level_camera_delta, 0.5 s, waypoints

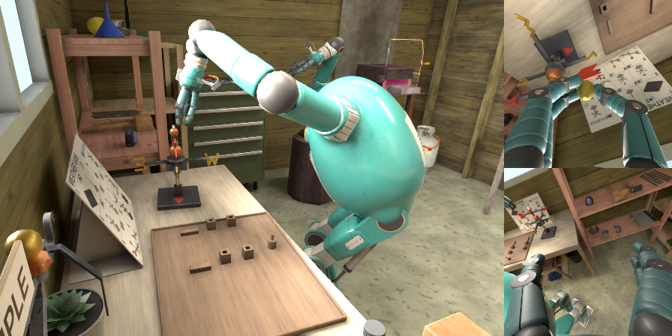R 196 164 1566, -82 50 -29, -21 21 96, 126, tips 0 -75 146, 12 74 147, -12 74 147. L -192 232 925, -26 96 -14, -12 -18 -98, 15, tips 0 15 145, 12 -16 146, -12 -18 146. Base. Camera 525, 1 37 93, 100 -2 0

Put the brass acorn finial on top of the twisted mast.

R500500500500500500500 L452478564520460477485t500480490i500516493m500517494 B500500500
